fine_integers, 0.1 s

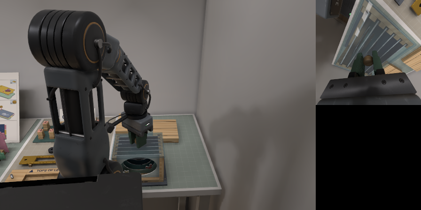R 317 -107 138, 0 -1 -100, 74 67 -1, 23. Camera -345 -112 632, 88 -8 -48, -9 -100 0
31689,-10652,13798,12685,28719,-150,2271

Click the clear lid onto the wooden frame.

31683,-10646,13143,12684,28719,-143,0
